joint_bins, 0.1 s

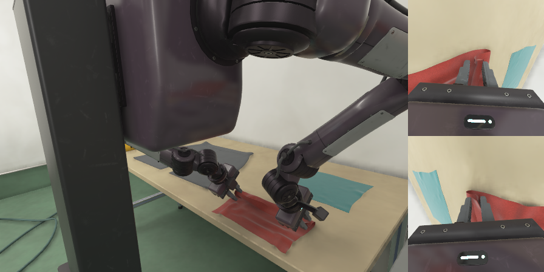R joints 76 24 -136 107 -24 -64 63, 420 -98 28, 64 0 -77, -77 0 -64, 17. L joints 0 46 -61 111 29 -52 -44, 410 161 26, 64 1 -77, 77 0 64, 24. Torso joints 831. Base. Camera -191 -405 455, 61 75 -24, 77 -64 -5

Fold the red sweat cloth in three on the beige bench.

128 129 129 128 127 128 128 56 128 128 129 128 127 127 129 56 128 128 128 128
